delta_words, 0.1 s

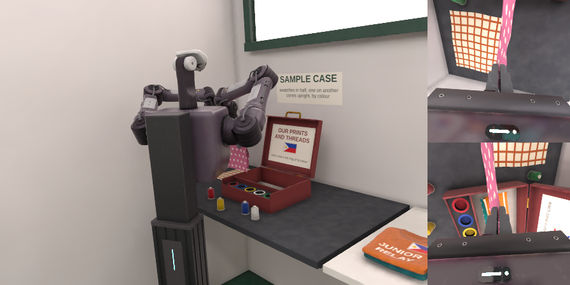R 103 412 1802, 20 97 16, 77 -25 59, 2. L 10 414 1920, 19 97 15, -77 24 -60, 2. Base. Camera 653, -2 21 98, 100 8 0

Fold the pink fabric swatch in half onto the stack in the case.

R right 36 down 1 near 11 tipaway 1 tipright 2 open 3 L right 36 near 10 tipaway 1 tipright 2 close 2 B500500500
